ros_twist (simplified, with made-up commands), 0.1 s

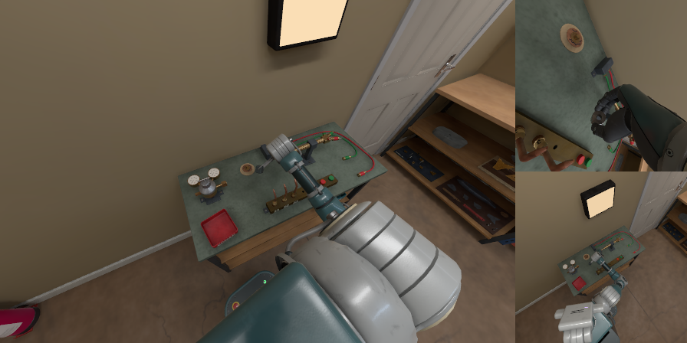R 416 -418 137, -33 -44 -83, 94 -19 -28, 22, tips 15 26 124, 24 63 125, 6 65 125, -10 42 56, -22 41 52. Base. Head -35 55. Camera 111 -47 751, 47 -33 -82, -57 -82 0

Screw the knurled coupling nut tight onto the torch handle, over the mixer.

twist: {linear: {x: 0.098, y: 0.043, z: -0.004}, angular: {x: -0.53, y: 0.38, z: 0.31}}
gripper: {position: 0.007}
thumb: {thumb_x: 0.000, thumb_y: 0.000, thumb_z: 0.000}
index: {index_x: 0.000, index_y: 0.000, index_z: 0.000}
middle: {middle_x: 0.000, middle_y: 0.000, middle_z: 0.000}
ring: {ring_x: 0.000, ring_y: 0.000, ring_z: 0.000}
little: {little_x: 0.000, little_y: 0.000, little_z: 0.000}
cmd_vel: {linear: {x: 0.000, y: 0.000}, angular: {z: 0.00}}
head: {pan: 0.00, tilt: 0.00}
